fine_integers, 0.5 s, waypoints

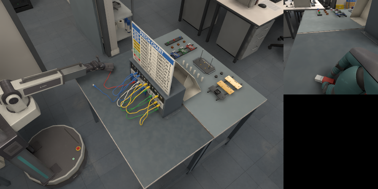R 839 -74 13, 41 44 -80, 72 -69 -1, 0, tips 17 41 122, 15 65 122, 6 36 86, -9 31 77, -18 32 70. Base. Camera 28 -1194 1400, 44 40 -80, 67 -74 0
83934,-7419,1311,-25425,-10769,-8390,0,1745,4105,12171,1547,6545,12249,610,3591,8637,-888,3102,7721,-1824,3195,6953,0,0,0

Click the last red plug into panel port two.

83908,-7474,1176,-25479,-10671,-8381,0,1948,6984,10533,2032,3524,11168,659,3277,7988,-870,2912,7018,-1605,2969,6137,-6,49,0
